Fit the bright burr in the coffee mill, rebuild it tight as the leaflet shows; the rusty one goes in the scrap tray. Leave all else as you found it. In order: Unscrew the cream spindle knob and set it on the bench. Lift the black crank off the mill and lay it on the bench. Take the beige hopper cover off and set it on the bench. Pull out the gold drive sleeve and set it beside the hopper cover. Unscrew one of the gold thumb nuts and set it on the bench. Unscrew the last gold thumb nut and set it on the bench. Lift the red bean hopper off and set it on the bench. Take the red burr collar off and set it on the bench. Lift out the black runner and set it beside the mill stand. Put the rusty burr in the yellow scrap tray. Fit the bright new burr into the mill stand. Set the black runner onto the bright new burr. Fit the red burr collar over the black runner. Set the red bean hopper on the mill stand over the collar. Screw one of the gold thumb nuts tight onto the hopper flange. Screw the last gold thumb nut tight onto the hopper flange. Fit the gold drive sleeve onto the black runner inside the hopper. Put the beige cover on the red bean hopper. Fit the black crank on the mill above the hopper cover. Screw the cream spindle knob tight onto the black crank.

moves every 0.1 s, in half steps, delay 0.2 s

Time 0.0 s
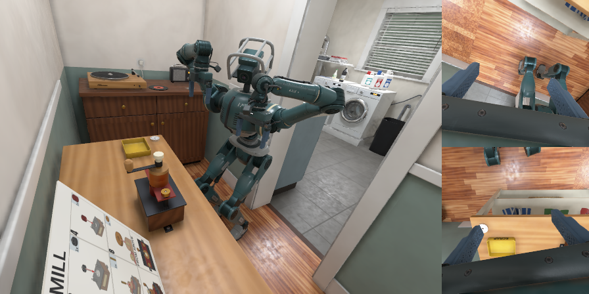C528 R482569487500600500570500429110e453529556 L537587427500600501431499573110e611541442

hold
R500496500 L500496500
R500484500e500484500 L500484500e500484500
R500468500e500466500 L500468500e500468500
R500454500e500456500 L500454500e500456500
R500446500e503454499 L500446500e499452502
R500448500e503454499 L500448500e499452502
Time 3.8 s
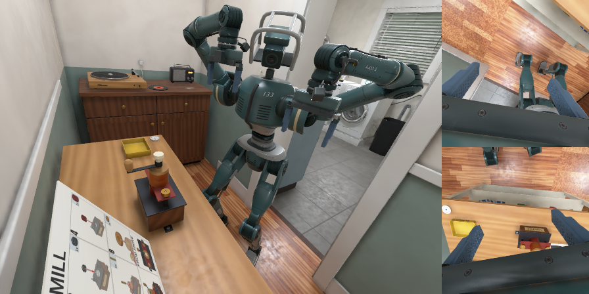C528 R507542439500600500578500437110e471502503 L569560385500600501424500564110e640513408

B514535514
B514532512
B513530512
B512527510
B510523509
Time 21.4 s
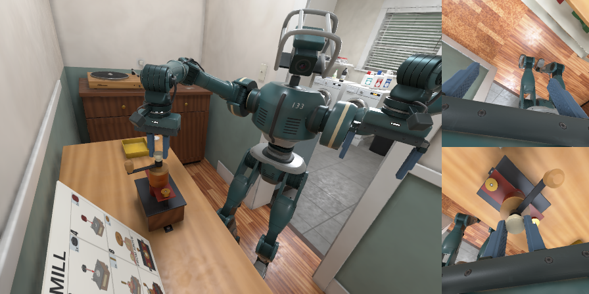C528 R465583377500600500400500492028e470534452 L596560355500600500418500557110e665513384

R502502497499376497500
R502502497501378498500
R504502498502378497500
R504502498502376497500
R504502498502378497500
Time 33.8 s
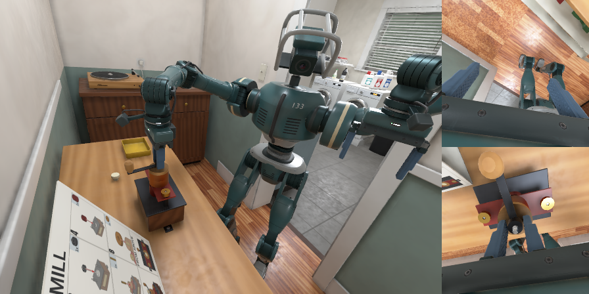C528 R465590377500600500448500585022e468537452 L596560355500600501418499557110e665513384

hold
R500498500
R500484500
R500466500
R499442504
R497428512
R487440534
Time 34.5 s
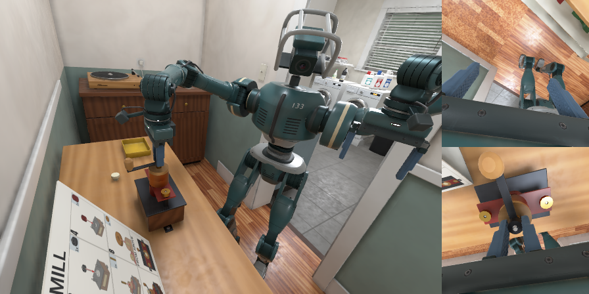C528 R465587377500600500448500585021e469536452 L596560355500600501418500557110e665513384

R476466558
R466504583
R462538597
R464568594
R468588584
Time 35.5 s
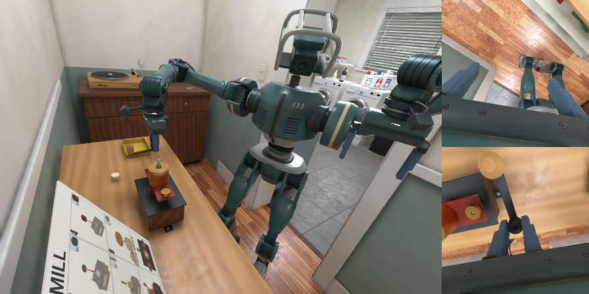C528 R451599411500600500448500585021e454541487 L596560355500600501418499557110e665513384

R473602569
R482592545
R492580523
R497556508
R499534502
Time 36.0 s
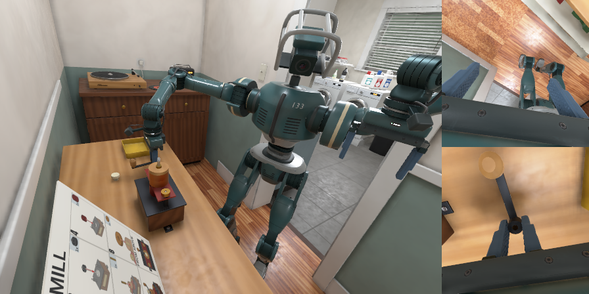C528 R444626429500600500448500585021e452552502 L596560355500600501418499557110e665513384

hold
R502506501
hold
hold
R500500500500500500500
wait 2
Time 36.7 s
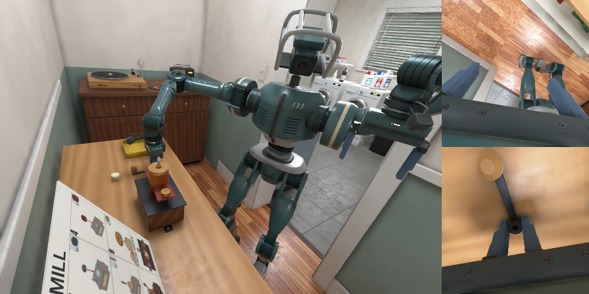C528 R444634430499600499448500585021e452555501 L597560355500600500418500557110e665513384

hold
R500500500500500500514
hold
hold
hold
R500496500
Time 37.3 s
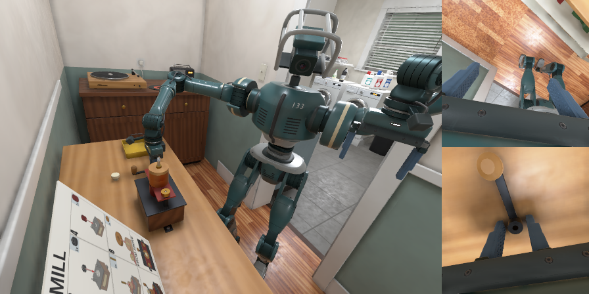C528 R444634430499600499448500585035e452555501 L596560355500600501418500557110e665513384

R500484500501500498500
R501464498
R501438498
R502416494
R506404480
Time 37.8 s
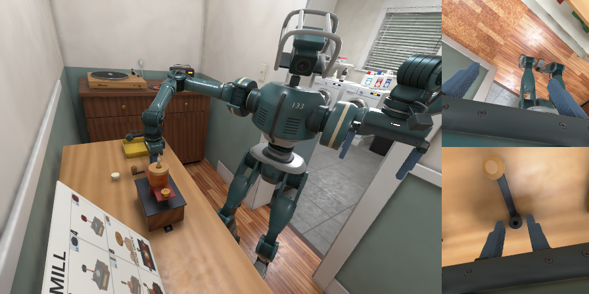C528 R444629430500600500448500585035e452554502 L596560355500600501418500557110e665513384

R514402461500500500536
R524404439e504458447
R529406423e508450426
R533404414e515446416
R533404414
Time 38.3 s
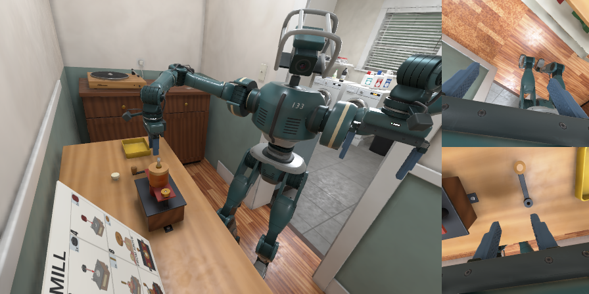C528 R448604420500600499448500585053e453546498 L596560355500600500418500557110e665513384

R533402414
R534408412
R537418405
R539440401
R536478406
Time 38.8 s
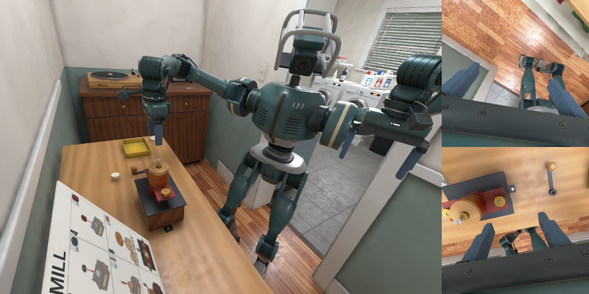C528 R457579398500600500448500585071e459533475 L596560355500600500418500557110e665513384

R529520423
R518556447
R510568471
R503558488
R501538496
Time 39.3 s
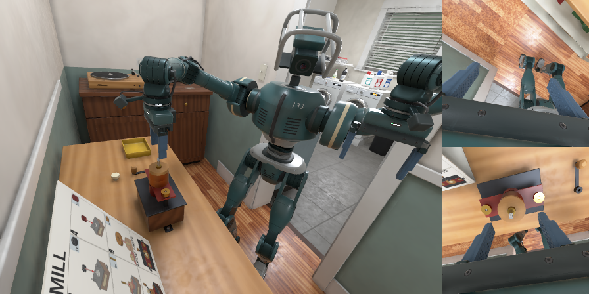C528 R465581378500600500448500585071e469533453 L597560355500600500418500557110e665513384

R500518500
R500504500
hold
hold
R500514500
R500526500
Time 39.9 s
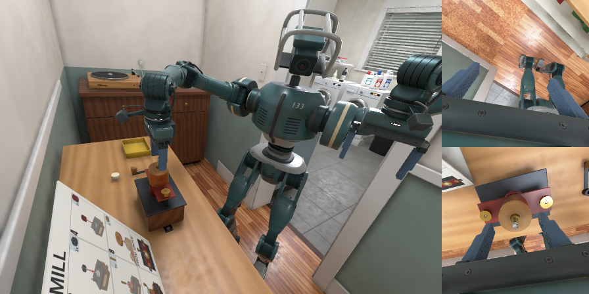C528 R465588377500600500448500585071e468537452 L596560355500600500418500557110e665513384

R499532502502502501500
R500526500502502501460
R500518500500500500460
R500506500500500500460
R500500500500500500460
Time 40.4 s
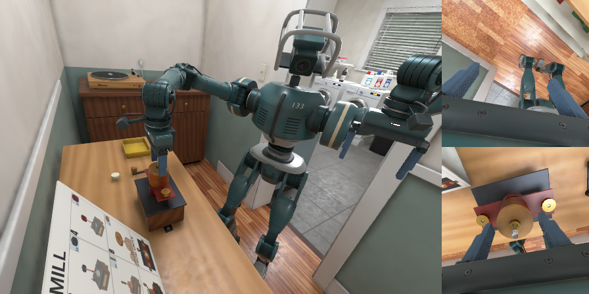C528 R465593377500600500449500586067e468539452 L596560355500600501418500557110e665513384

R500500500500500500490
R500500500500500500490
R500498500500500500490
R500486500
R500466500
R500440500
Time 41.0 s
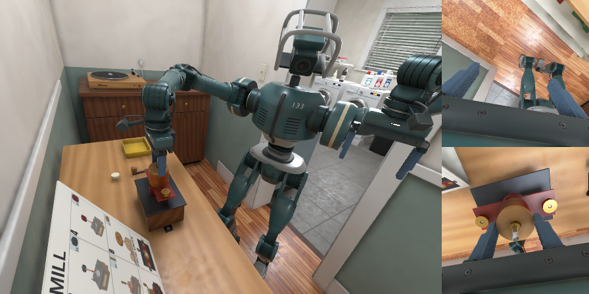C528 R465594377500600500448500586057e467539452 L596560355500600501418500557110e665513384

R501422503
R501422520
R501442542e489464541
R499482569
R500522587
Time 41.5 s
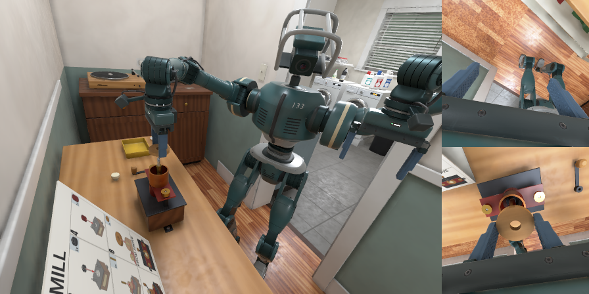C528 R465577380500600500448500586057e469533453 L597560355500600501418499557110e665513384

R499558588
R499580581
R499598577
R501606575
R501612578
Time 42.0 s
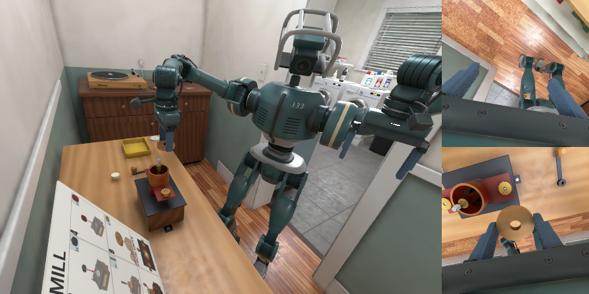C528 R465588401499600500448500586057e459534474 L596560355500600501418499557110e665513384

R499612577e482542567
R501612575e487540559
R502608566e490542551
R501598546e493538529
R501586524e496530507
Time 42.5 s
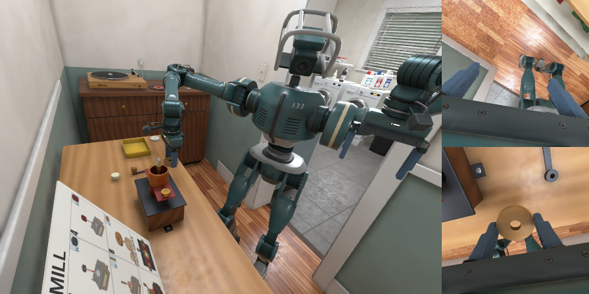C528 R465618420500600500449500586057e453546492 L596560355500600501418499557110e665513384

R500558507
R499534502
R498512499
hold
hold
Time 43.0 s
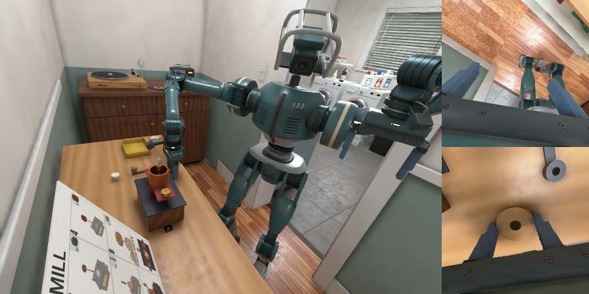C528 R465634425500600500449500586057e452553494 L597560355500600500418500557110e665513384

hold
R500502500500500500514
hold
hold
hold
R500496500
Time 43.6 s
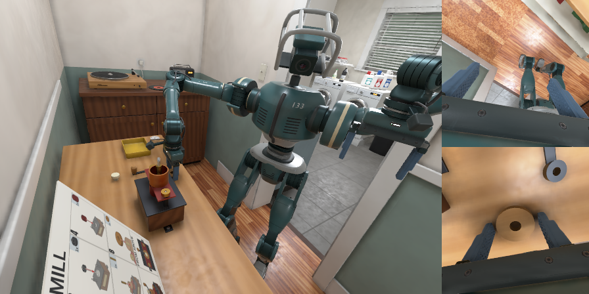C528 R465634425500600500449500586070e452553494 L596560355500600501418499557110e665513384

R500486500
R500470500
R499446497
R499422490
R501408474
R501402455500500500460e508458467
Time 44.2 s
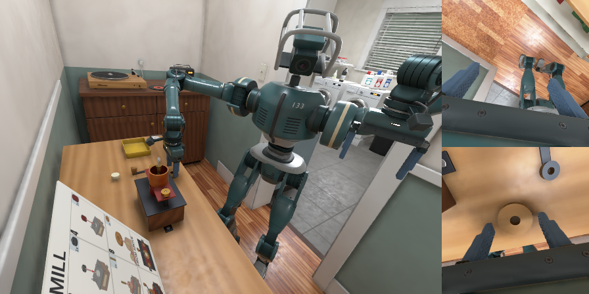C528 R465628425500600500449500586071e452551496 L596560355500600501418500557110e665513384

R500400435500500500460e512452446
R501402423500500500464e517454432
R499402418e521456425
R499404418
R499404415
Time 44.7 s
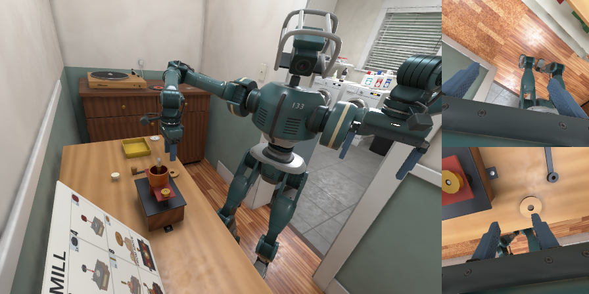C528 R465602412500600500449500586046e454541487 L597560355500600501418500557110e665513384

R501412412
R501434409
R501464409
R499504425
R499534444
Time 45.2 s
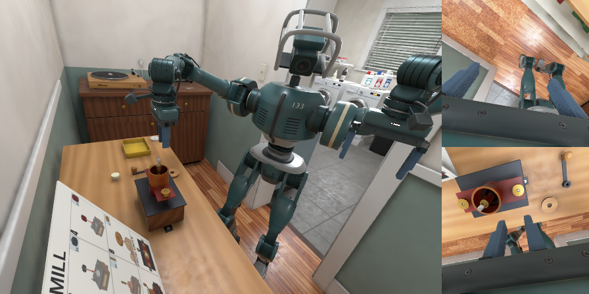C528 R465579390500600500448500586028e463532464 L597560355500600500418500557110e665513384

R497544469
R498536489
R498520499
hold
R498502499
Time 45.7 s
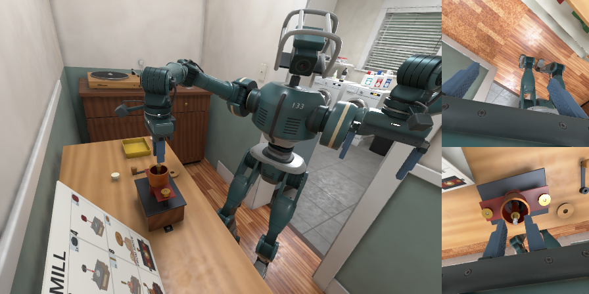C528 R465585377500600500448500586028e469536452 L596560355500600500418500557110e665513384

hold
R500504500
R500516500
R500532500
R500538500
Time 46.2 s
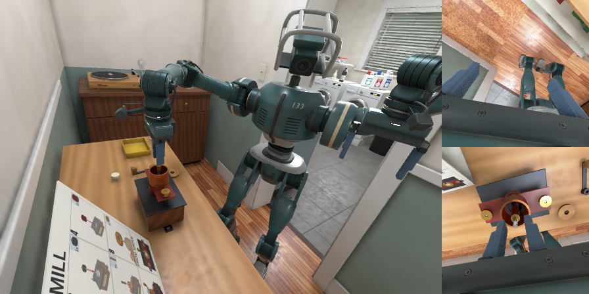C528 R465586377500600500448500586028e469536452 L596560355500600501418500557110e665513384

R499534502500500500471
R500520500
hold
hold
R500500500
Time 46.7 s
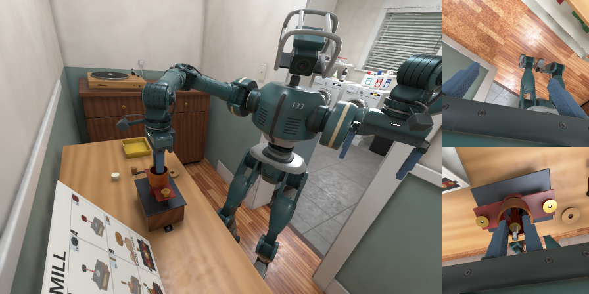C528 R465594377500600500448500586019e467539452 L596560355500600501418500557110e665513384

hold
R500498500
R500486500
R500466500
R500436500
R501414498
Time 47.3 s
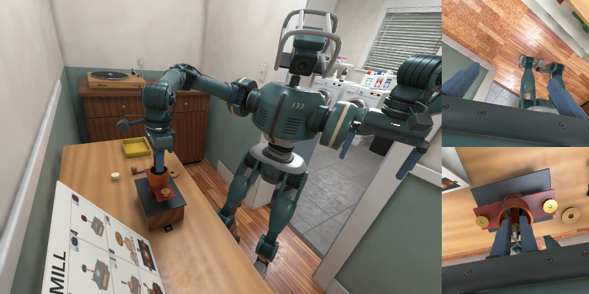C528 R465593377500600500449500586015e467539452 L596560355500600501418500557110e665513384

R501402498
R501402503
R507414514500510500500
R513436531500524500500e502460526
R519478554500540500500
